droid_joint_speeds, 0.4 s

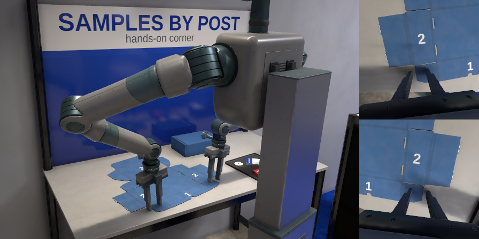R joints 37 45 -88 118 41 -72 78, 359 -184 818, 0 9 -100, -1 -100 -9, 46. L joints 64 39 -124 118 40 -56 100, 359 184 818, 1 -9 -100, 0 -100 9, 44. Torso joints 917. Base. Camera -625 965 1589, 70 -65 -30, -67 -74 3

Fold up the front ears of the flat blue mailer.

[0.00, 0.00, -0.01, -0.03, 0.02, 0.05, -0.02, 0.64, 0.00, -0.01, 0.00, -0.02, 0.01, 0.01, -0.01, 0.66, -0.001, 0.000, 0.000, 0.000]
